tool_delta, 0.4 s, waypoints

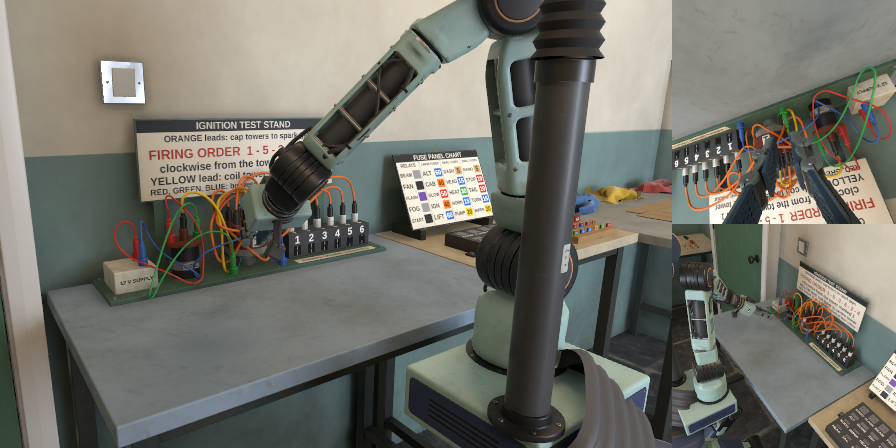R -148 253 944, -36 54 76, -90 0 -43, 18. Base. Camera 387, 0 23 97, 100 -2 0

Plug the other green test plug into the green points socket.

done
